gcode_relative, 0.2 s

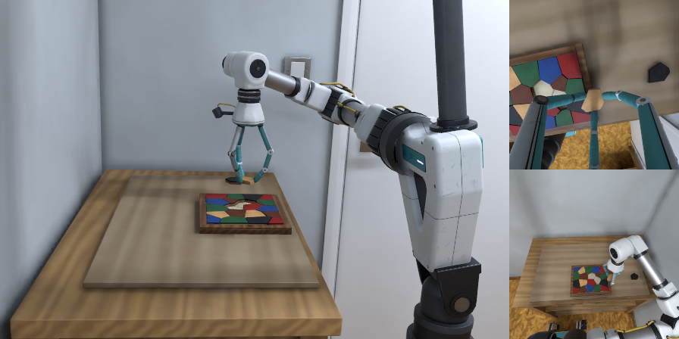R 398 -408 76, 0 0 -100, -67 -74 1, 36, tips 0 -24 199, 21 13 200, -22 13 199. Base. Camera 550 1040 476, -12 -96 -25, -99 11 4

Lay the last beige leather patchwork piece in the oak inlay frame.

G91 G1 X2.1 Y24.8 Z0.3 A0.2 B0.1 C17.3 S21.2
